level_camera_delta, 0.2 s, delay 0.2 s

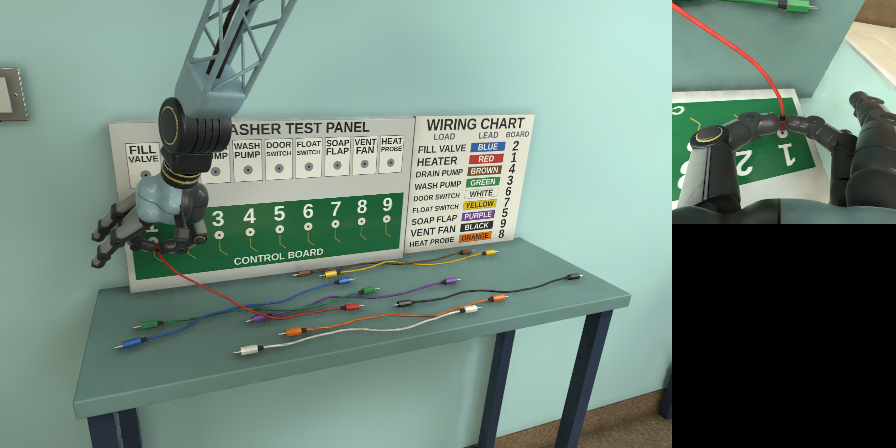R -318 343 786, -40 86 31, -86 -24 -45, 5, tips 0 -16 158, 30 94 176, 0 12 161, -30 95 176. Camera 450, 1 34 94, 100 -3 0

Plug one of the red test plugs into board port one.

R496501510501500500495t500509495i500501500m500486492r500500500
